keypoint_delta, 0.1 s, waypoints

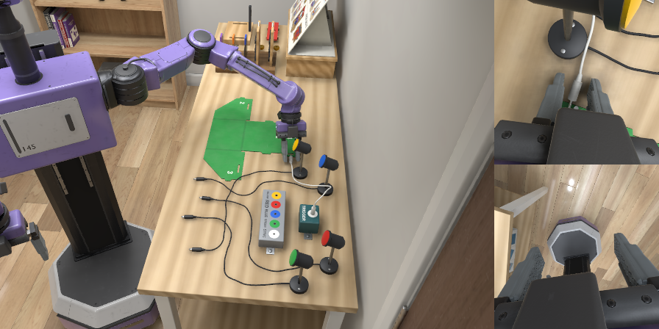R -477 765 494, 0 100 0, -91 0 -42, 94. L 147 993 1047, 4 88 -47, -100 0 -9, 33. Base. Camera 1013, 0 70 71, 100 0 0

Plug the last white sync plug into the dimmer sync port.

R500500500 L500500500500500500500500500 B500500500
